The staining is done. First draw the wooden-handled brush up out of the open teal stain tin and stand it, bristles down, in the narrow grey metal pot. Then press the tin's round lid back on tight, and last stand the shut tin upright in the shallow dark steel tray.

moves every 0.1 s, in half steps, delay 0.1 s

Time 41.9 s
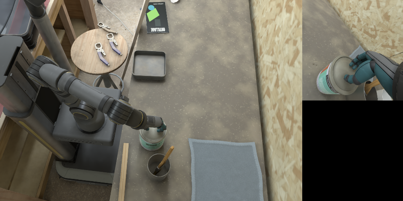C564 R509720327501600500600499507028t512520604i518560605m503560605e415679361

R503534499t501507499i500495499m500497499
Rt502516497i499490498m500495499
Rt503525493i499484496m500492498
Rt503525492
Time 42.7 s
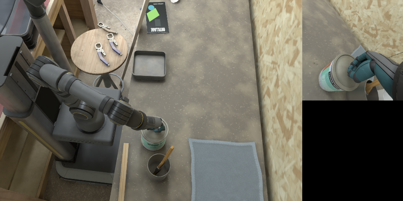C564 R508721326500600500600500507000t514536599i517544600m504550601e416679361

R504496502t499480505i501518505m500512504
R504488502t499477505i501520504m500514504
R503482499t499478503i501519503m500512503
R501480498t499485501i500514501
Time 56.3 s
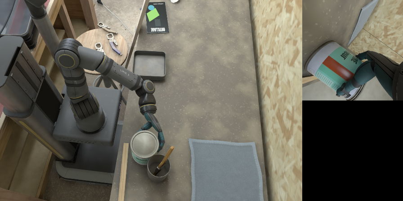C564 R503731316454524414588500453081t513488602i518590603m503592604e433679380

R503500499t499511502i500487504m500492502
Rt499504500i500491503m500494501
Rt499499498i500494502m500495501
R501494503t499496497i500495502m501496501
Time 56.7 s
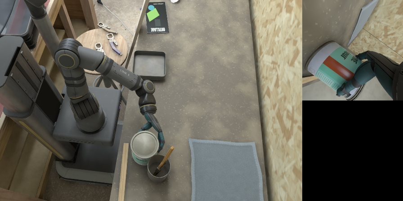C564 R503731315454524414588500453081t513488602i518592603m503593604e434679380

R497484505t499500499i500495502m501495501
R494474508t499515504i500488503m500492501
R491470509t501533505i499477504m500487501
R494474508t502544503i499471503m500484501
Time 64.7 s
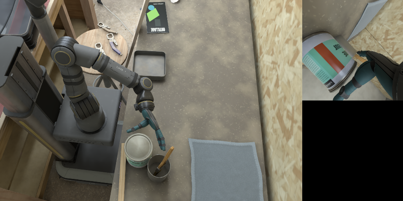C564 R500723315453507412588510454081t514474596i521614588m504622592e429681384

Ri501505494
hold
hold
R503498499
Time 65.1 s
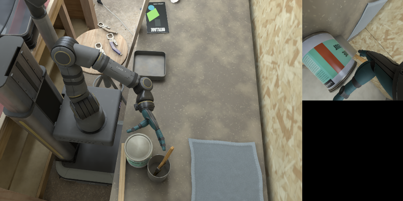C564 R500723315453507412588510454081t514474596i522619584m504622592e429681384

Re496514507
Re493526510
R501500498e487538511
Re486538509
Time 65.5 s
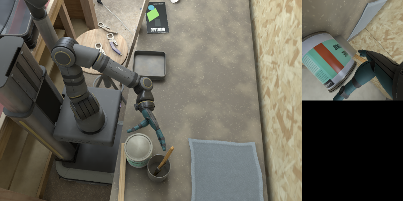C564 R500723315453507412588510454081t514474596i522619583m504622592e429682384

R501500498
Re494520503
hold
hold
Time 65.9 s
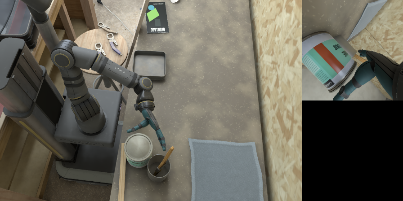C564 R500723315453507412588510454081t514474596i522619583m504622592e427687385

hold
hold
hold
hold
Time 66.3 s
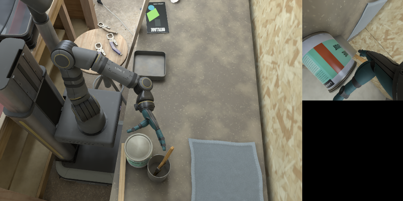C564 R500723315453507412588510454081t514474596i522619583m504622592e427688386

hold
hold
hold
Ri500503496
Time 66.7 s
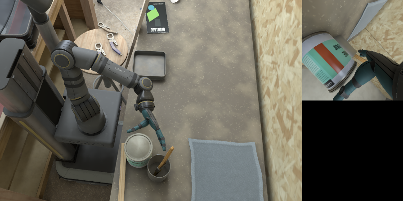C564 R500723315453507412588510454081t514474596i522619583m504622592e427688386

Re497492471
Re496486448
Re496480430
R501500498e500482432
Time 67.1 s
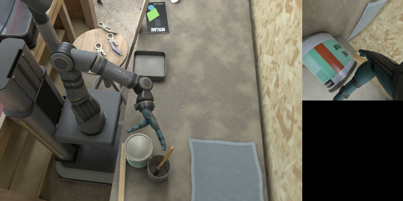C564 R500723315453507412588510454081t514474596i522621582m504622592e426687382

Re502484437
Re503488443
Re505490448
Re505494453
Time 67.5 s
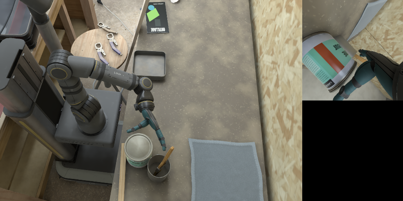C564 R500723315453507412588510454081t514474596i522621581m504622592e426684372

Re505494457
Re506496460
Re506496463
R498496499500498500500e497500467
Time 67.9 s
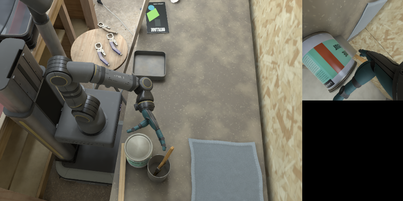C564 R500723315453507412588510454081t514474596i522621581m504622592e427683364

R494488499500492500500e476504476
R488474501500484500500
R482460500500476500500
R478454499500472500500
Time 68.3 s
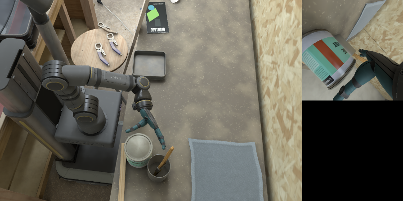C564 R499720315458507410591510459081t514474596i522621581m504622592e424684360

R479458498500474500500
R485468499500480500500
R491480500500488500500
hold
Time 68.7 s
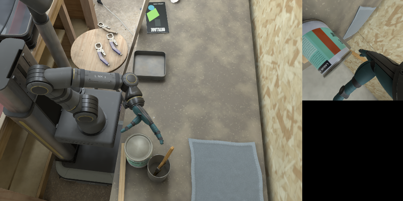C564 R496714315471507405595510472081t514474596i522621581m504622592e410688358

hold
R503500499
hold
hold
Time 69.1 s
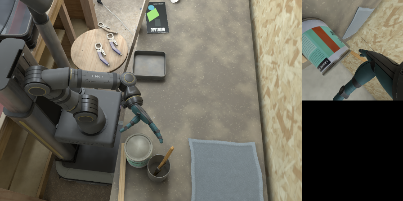C564 R496713315472507404596510473081t514474596i522621581m504622592e407689358

R501508498e501508498
R501524498e499524497
R501542498e501540498
R503558499e502550501
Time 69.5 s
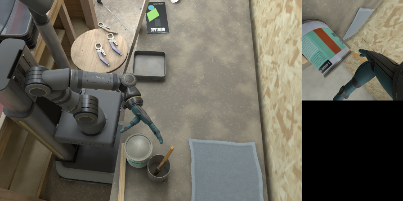C564 R496715315472507404596510473081t514474596i522622580m504622592e407690357

R503564499e502554501
R503562499e502556501
R501550498e498558499
R501532498i500500499e496546498
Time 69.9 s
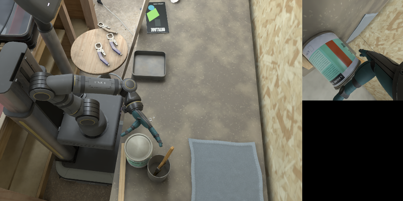C564 R496725315472507404596510473081t514474596i522622580m504622592e408699358

hold
hold
Ri501502497
hold
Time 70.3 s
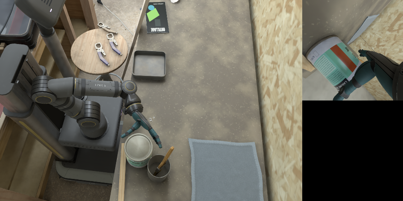C564 R496728315472507404596510473081t514474596i522620583m504622592e407705357

hold
hold
Re503500481
Re505500464
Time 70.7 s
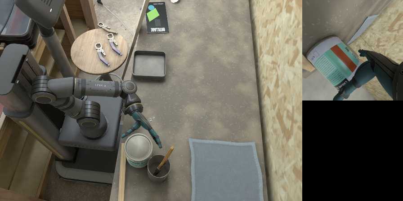C564 R496728315472507404596510473081t514474596i523620582m504622592e407704357

Re508500450
Re510502451
R499500493
R499498486
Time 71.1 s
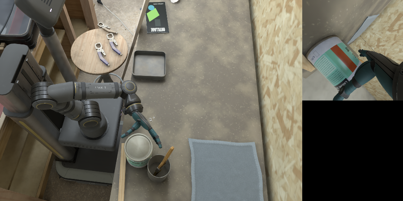C564 R496728315472507404596510473081t514474596i523620582m504622592e408705351

R495498479
R496498478
R496500482
hold
